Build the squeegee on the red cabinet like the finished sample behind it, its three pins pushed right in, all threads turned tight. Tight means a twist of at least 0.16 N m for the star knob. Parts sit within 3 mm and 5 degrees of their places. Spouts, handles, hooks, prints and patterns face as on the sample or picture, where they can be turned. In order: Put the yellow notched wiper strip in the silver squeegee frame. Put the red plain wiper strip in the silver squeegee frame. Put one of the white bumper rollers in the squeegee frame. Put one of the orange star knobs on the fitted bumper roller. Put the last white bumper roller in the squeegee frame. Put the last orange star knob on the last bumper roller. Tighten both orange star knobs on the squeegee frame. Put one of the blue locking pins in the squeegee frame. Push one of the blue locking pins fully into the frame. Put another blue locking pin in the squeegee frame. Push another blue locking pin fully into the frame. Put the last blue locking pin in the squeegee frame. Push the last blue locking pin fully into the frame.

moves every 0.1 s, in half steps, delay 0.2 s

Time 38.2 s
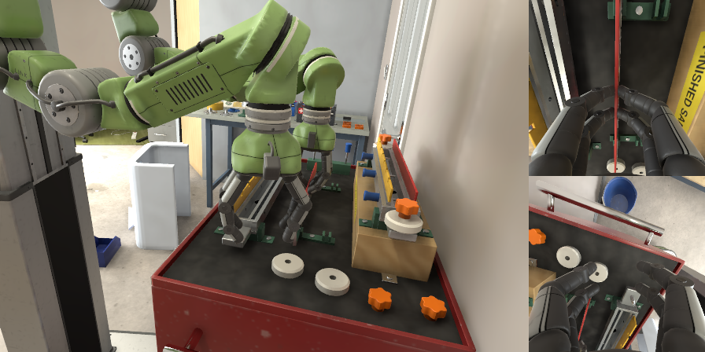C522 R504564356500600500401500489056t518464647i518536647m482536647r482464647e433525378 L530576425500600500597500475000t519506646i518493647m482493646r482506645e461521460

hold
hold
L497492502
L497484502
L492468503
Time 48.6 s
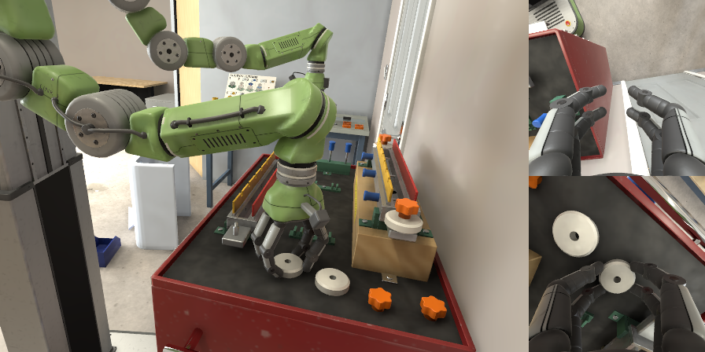C522 R516586366500600500408500460034t519475646i518525646m482525646r482476646e440533380 L543558537500600499542500591030t519523646i518477646m482477646r482523647e472509509

R496490498m500468486
R494478499
R491458501500502500500
R486440505500506500500
R484426519500510500500t499524490i500467485m500466485r500532486
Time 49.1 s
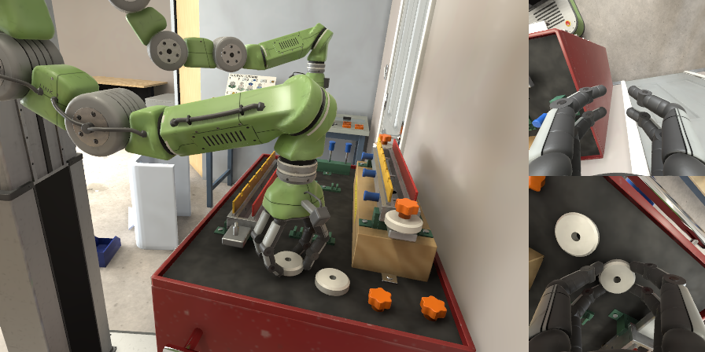C522 R515584366500600500408500460035t519475646i518525646m482526646r482476646e440533380 L543558537500600499542500591030t519523646i518477646m482477646r482523647e472509509

R484426536500512500500t499527488i500463482m500462482r500536483
R495438558500514500500t499530486i500459478m500458478r500540479
R505452580501516502500t499532485i500457477m500457477r500542478
R514468596501516502500m500457476
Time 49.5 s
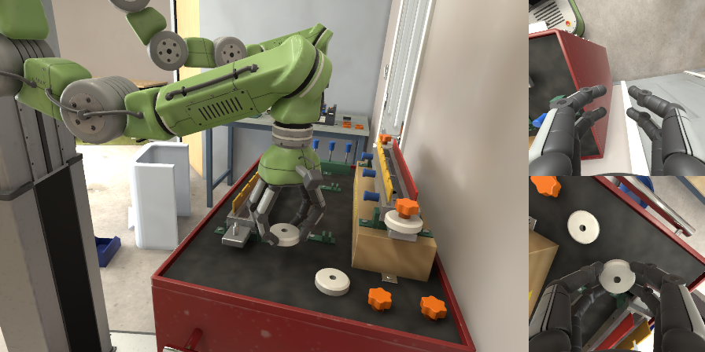C522 R513571370500600500406500466034t519475646i518525646m482526646r482476646e438527381 L543558537500600499542500591030t519523646i518477646m482477646r482523647e472509509

R517478606500516500500e520478532
R513488611500516500500t499529487i500460480m500459479r500538481e520484532
R506492611502516499500t499524490i500467485m500466485r500531486e519492533
R500498610503516500500t499527488i500463482m500462482r500535483e517496537
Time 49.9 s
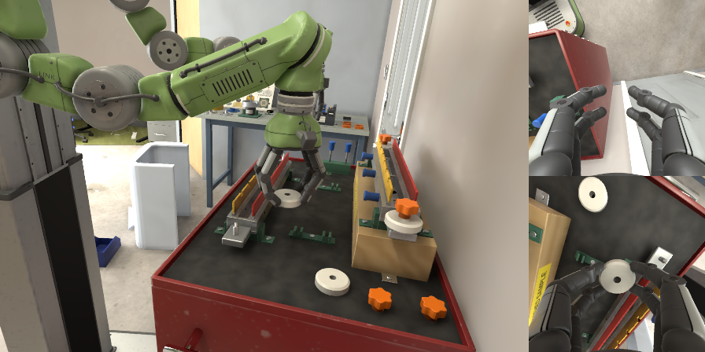C522 R516563392500600499402500478034t519475646i518525646m482525646r482476646e442522388 L543558537500600499542500591030t519523646i518477646m482477646r482523647e472509509

R499496612502516499500t499530486i500459478m500458478r500539479e520494538
R500498610502518499500t499531485i500457477m500456476r500541478e521496539
R500500610502518499500e525502546 Le503500500
R500496610503516500500
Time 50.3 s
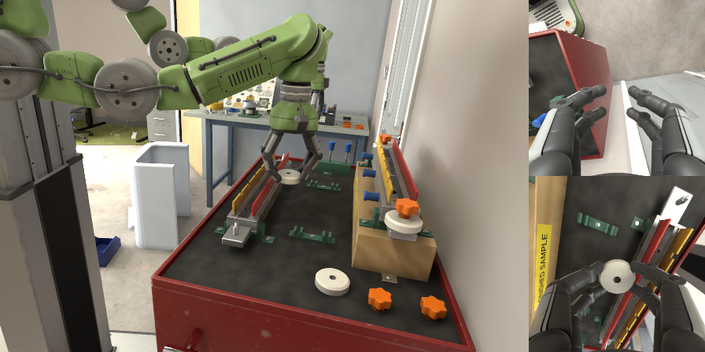C522 R517563415500600499401500490034t519475646i518525646m482525646r482476646e445521396 L543558537500600499542500591030t519523646i518477646m482477646r482523647e472509509

R499498612503516500500
R500498610502516499500
R500498610502516499500
R499496612502516499500
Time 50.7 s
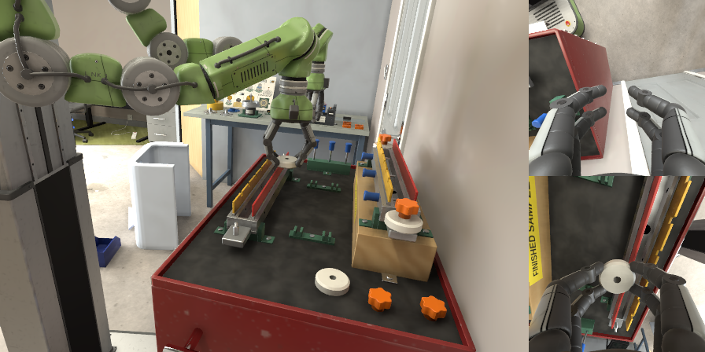C522 R517563436500600499400500500034t519475646i518525646m482525646r482476646e450521404 L543558537500600499542500591030t519523646i518477646m482477646r482523647e472509509

R500498610502516499500
R500500606502516499500
R502502602503516498500
R502506589503514498500
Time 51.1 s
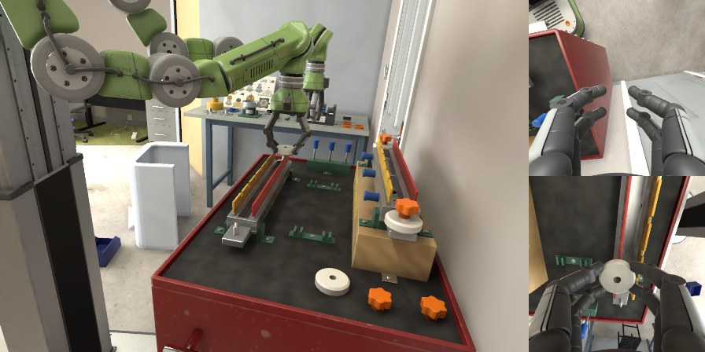C522 R517563459499600499401500512034t519475646i518525646m482525646r482476646e456519417 L543558537500600499542500591030t519523646i518477646m482477646r482523647e472509509

R502510572502510499500
R500516549502508499500
R501520529
R501522512503502498500
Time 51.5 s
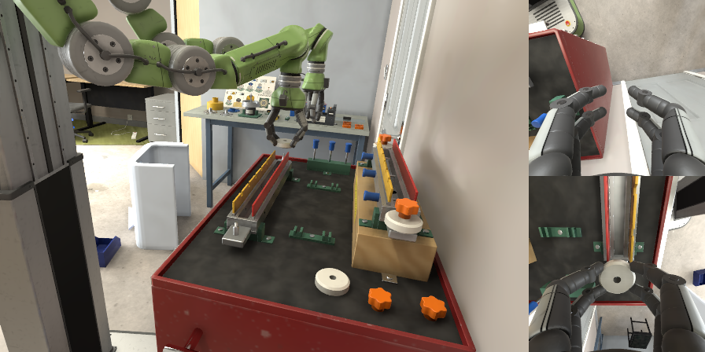C522 R518564478500600499402500522034t519475646i518525646m482525646r482476646e460515429 L543558537500600499542500591030t519523646i518477646m482477646r482523647e472509509

R498518501
R498514497t499529487i501460479m501459479r501538481
R498508497t499522491i501468486m501467486r501530487
Ri501469487m501468487r501529488
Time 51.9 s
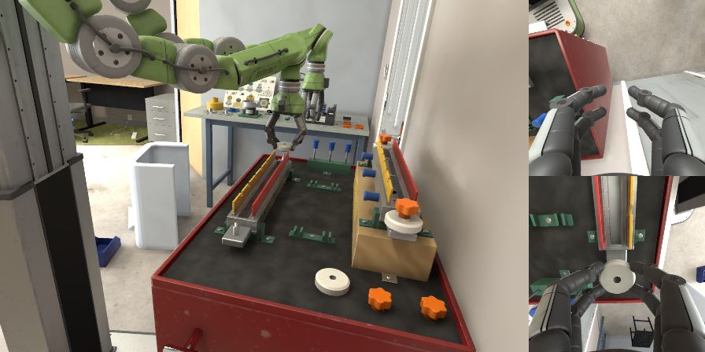C522 R518569483500600500403500524034t519475646i518525646m482525646r482476646e461515431 L543558537500600499542500591030t519523646i518477646m482477646r482523647e472509508

R498500497i501469487m501468487r501529488
Ri501469487m501468487r501529488
hold
Ri501469487m501468486r501529488
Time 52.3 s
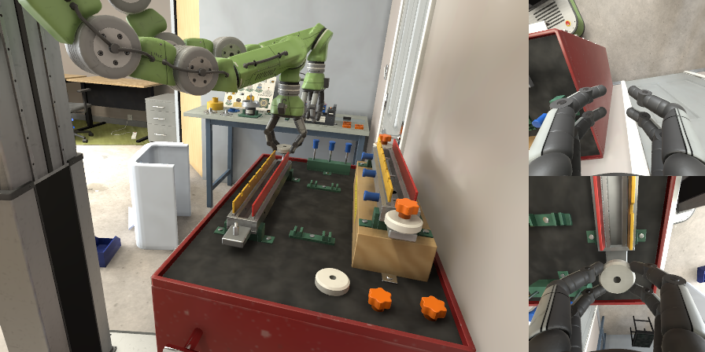C522 R518570483500600500403500524034t519475646i518525646m482526646r482476646e461516431 L543558537500600499542500591030t519523646i518477646m482477646r482523647e472509509

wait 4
R495496496
hold
hold
Ri501469487m501468486r501529488
Ri501469487m501468486r501529488
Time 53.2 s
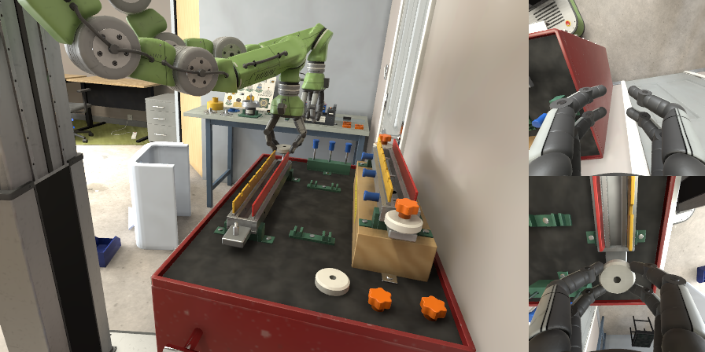C522 R518570483500600500403500524035t519475646i518525646m482526646r482476646e460516431 L543558537500600499542500591030t519523646i518477646m482477646r482523647e472509509

R498498497t499522492i501469487m501468486r501529488
R498500494i501469487m501468486r501529488
R497502492501500502500i501469487m501468486r501529488
R497504495i501469486m501468486r501529488
R498508497i501469486m501468486r501529488
R498508497i501469486m501468486r501529488
R496510498i501469487m501468486r501529488
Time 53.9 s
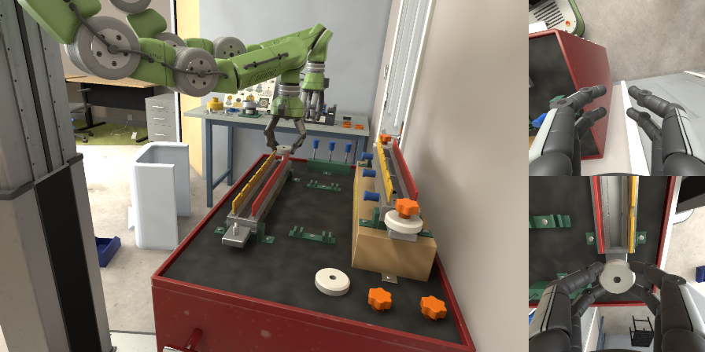C522 R518571482499600501403499524035t519475646i518525646m482526646r482476646e461516431 L543558537500600499542500591030t519523646i518477646m482477646r482523647e472509509

R497508500i501469487m501468486r501529488
R498508501i501469487m501468486r501529488
R498508501i501469486m501468486r501529488
R496510498i501469486m501468486r501529488
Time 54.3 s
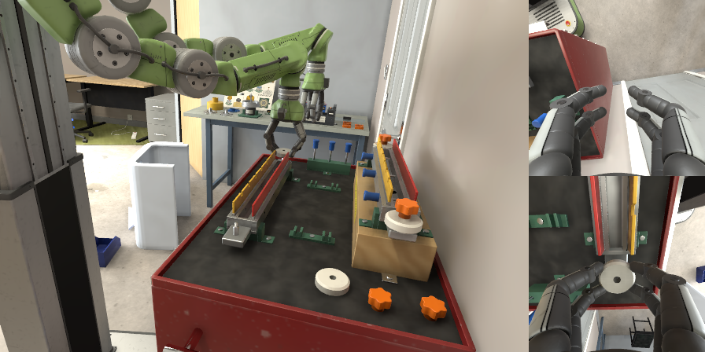C522 R518573482499600500403499524035t519475646i518525646m482526646r482476646e461517431 L543558537500600499542500591030t519523646i518477646m482477646r482523647e472509509

R497510495502500499500i501469486m501468486r501529488
R497510495i501469487m501468486r501529488
R497510495i501469487m501468486r501529488
R496506498t499517494i501476491m501475491r501523492
